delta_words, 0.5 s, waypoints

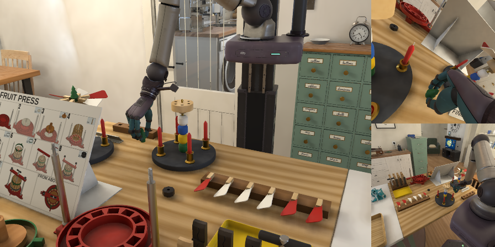R -168 484 1135, 0 100 0, -61 0 -79, 20, tips 15 30 124, 23 64 125, 6 64 125, -9 40 60, -21 40 55. Base. Camera 537, -1 36 93, 100 3 0

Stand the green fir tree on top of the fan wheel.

R right 37 up 127 near 19 ccw 2 close 16t501507498i499496499m500497499r500501498l500501498
